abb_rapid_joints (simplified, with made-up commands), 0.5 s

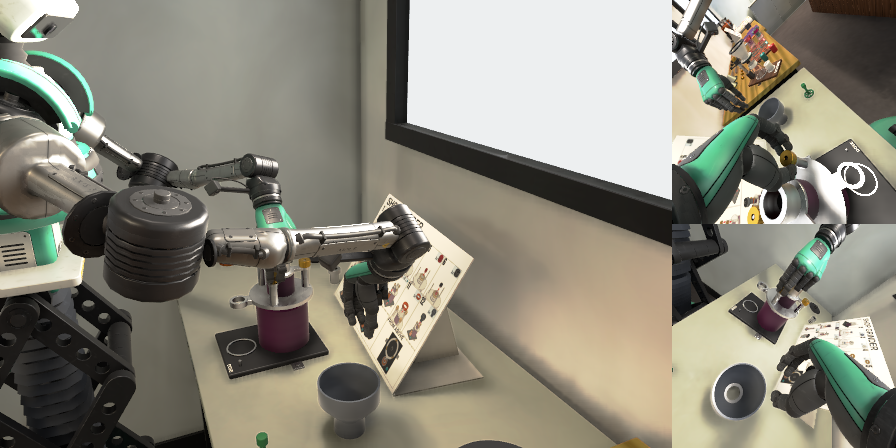R joints 63 57 -72 74 114 -72 -83, 483 -289 195, 0 0 -100, 1 100 0, 30, tips 14 24 124, 24 69 125, 6 69 126, -10 40 66, -22 39 59. L joints 42 23 -55 99 66 -73 -35, 395 -49 197, 0 0 -100, 0 100 0, 20, tips 15 -27 124, 24 -62 125, 6 -62 125, -10 -43 56, -22 -42 51. Torso joints 370. Base. Camera 172 -972 651, 34 87 -35, 93 -37 -2
T_ROB_R: MoveAbsJ [62.8,57.4,-72.1,74.4,114.3,-72.2,-83.2], v10, fine, tool0;
T_ROB_R: g_MoveTo 29.8;
T_ROB_R: Set_thumb [14.5,24.3,124.0];
T_ROB_R: Set_index [23.7,69.2,125.0];
T_ROB_R: Set_middle [6.0,68.9,125.6];
T_ROB_R: Set_ring [-9.7,40.1,65.9];
T_ROB_R: Set_little [-21.5,39.0,59.3];
T_ROB_L: MoveAbsJ [41.7,22.6,-54.7,98.9,66.5,-73.2,-34.5], v10, fine, tool0;
T_ROB_L: g_MoveTo 19.7;
T_ROB_L: Set_thumb [15.3,-27.4,124.1];
T_ROB_L: Set_index [23.8,-62.0,124.8];
T_ROB_L: Set_middle [5.7,-62.0,124.9];
T_ROB_L: Set_ring [-10.1,-43.2,55.7];
T_ROB_L: Set_little [-21.9,-41.8,50.9];
Set_torso [370.0];
Set_base [0.0,0.0,0.0];

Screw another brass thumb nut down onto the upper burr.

T_ROB_R: MoveAbsJ [62.8,57.3,-72.1,74.2,114.4,-72.3,-83.4], v10, fine, tool0;
T_ROB_R: g_MoveTo 30.0;
T_ROB_R: Set_thumb [14.1,24.2,124.0];
T_ROB_R: Set_index [23.6,68.6,124.9];
T_ROB_R: Set_middle [5.9,68.9,125.6];
T_ROB_R: Set_ring [-9.7,40.2,65.6];
T_ROB_R: Set_little [-21.4,39.0,59.3];
T_ROB_L: MoveAbsJ [32.9,22.3,-55.0,112.0,31.4,-73.1,14.8], v150, fine, tool0;
T_ROB_L: g_MoveTo 24.9;
T_ROB_L: Set_thumb [15.2,-24.9,124.2];
T_ROB_L: Set_index [23.8,-64.5,124.8];
T_ROB_L: Set_middle [5.7,-64.5,124.9];
T_ROB_L: Set_ring [-10.3,-43.5,55.5];
T_ROB_L: Set_little [-21.2,-41.0,51.6];
Set_base [0.1,-0.2,0.0];
